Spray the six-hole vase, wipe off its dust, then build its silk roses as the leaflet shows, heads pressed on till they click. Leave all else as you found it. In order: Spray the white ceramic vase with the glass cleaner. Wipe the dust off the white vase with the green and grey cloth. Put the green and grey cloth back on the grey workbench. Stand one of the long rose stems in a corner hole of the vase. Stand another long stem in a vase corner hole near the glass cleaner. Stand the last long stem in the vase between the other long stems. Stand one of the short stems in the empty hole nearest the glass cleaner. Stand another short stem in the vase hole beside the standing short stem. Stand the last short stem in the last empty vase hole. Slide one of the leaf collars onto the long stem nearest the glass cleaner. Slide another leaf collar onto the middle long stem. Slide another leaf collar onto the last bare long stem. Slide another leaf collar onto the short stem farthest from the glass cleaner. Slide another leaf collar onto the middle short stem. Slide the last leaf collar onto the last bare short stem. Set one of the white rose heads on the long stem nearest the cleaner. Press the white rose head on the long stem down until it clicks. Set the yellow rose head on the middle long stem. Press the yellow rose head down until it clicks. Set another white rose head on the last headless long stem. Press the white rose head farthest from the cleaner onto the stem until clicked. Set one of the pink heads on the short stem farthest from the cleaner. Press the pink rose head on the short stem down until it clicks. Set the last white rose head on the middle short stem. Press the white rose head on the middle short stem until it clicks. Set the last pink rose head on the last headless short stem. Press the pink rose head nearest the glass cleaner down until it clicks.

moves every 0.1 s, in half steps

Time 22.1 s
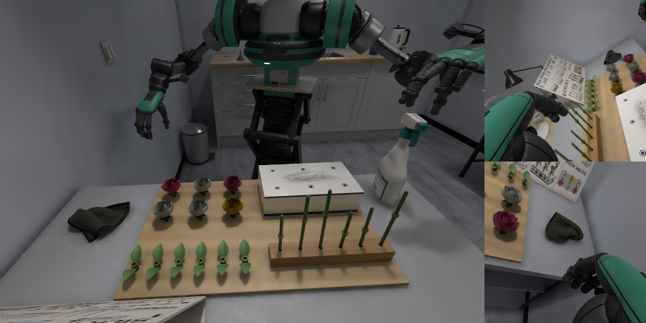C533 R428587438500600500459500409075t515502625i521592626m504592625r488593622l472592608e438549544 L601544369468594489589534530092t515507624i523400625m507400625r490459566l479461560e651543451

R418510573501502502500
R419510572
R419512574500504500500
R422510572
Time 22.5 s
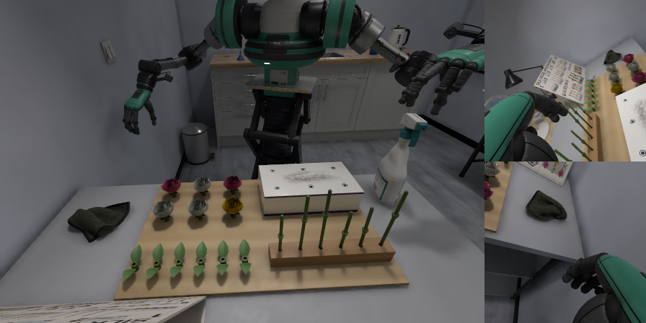C533 R408589455500600500457500410075t515502625i521592626m504592625r488593622l472593608e441544557 L601545369468594489589534530092t515507624i523400625m507400625r490459566l479461560e651543451

R436508558
R453506541501502502500
R475504523
hold
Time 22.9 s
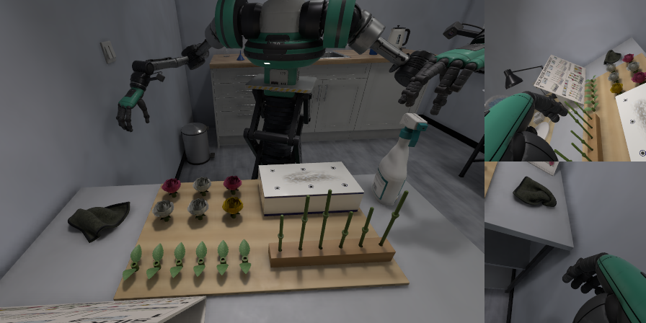C533 R399590462500600500457500410075t515502625i521592626m504592625r488593622l472593608e444543561 L601544369468594489589534530092t515507624i523400625m507400625r490459566l479461560e651543451

hold
hold
hold
B500500501
B502496508
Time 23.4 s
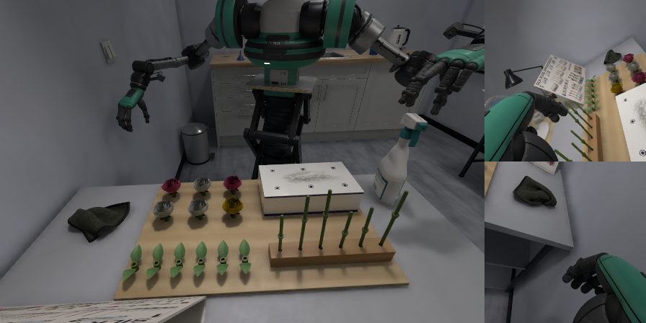C533 R400590462500600500457500410075t515502625i521592626m504592625r488593622l472593608e443543561 L601545369468594489589534530092t515507624i523400625m507400625r490459566l479461560e651543451

B506489521
B511481536
B515475550
B519469560
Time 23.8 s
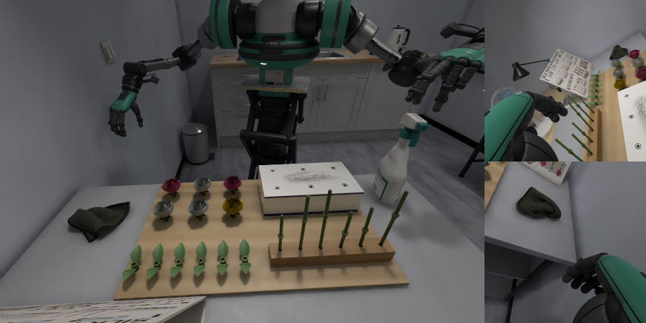C533 R397590447499600500466500406075t515502625i521592626m504592625r488593622l472593608e431543550 L606545374469594486586534539092t515507624i523400625m507400625r490459566l479461560e648543461

B521466568
B523464572
B523464572
B521466569
